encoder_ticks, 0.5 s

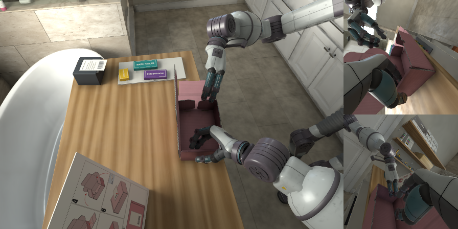R joints 50 36 -25 108 82 -57 -38, 703 -83 150, 27 42 -87, 31 81 49, 30, tips 20 32 152, 32 83 155, 5 83 155. L joints 70 46 -60 103 66 -39 -54, 775 96 65, 64 -5 -77, -1 100 -7, 26, tips 21 -35 153, 30 -81 154, 6 -81 154. Torso joints 496. Base. Camera 897 404 723, -7 -59 -81, -99 14 -2
2618,2463,1769,3279,2978,1396,1619,30,20,32,152,32,83,155,5,83,155,2846,2572,1362,3223,2797,1605,1432,26,21,-35,153,30,-81,154,6,-81,154,496,0,0,2048

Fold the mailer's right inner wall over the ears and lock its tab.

2362,2490,1989,3299,3251,1469,1361,27,21,34,153,30,81,154,5,82,155,2877,2555,1403,3264,2774,1465,1692,18,21,-40,153,30,-78,154,6,-76,154,496,0,0,2048
